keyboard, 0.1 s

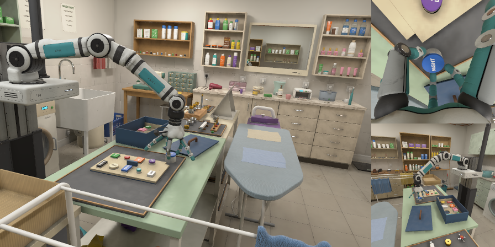R -38 472 1129, -6 100 1, 23 0 97, 57, tips 0 -37 147, 113 -36 129, 22 29 147, -21 29 146, -113 -36 129. Base. Camera 519, 2 27 96, 100 -7 0

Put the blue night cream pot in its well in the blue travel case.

> x8 thumb 0 3 0 middle -2 -3 0 ring 2 -3 0
